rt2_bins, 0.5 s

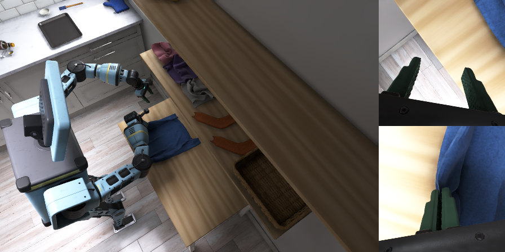R 491 136 867, 33 17 -93, 45 -90 -1, 3. L 610 292 912, 30 -20 -93, -75 -65 -10, 60. Base. Camera 322 -699 2236, 26 43 -87, 85 -53 -1

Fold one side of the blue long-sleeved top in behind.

0 107 163 121 129 128 191 253 128 128 128 128 128 128 116 128 128 128
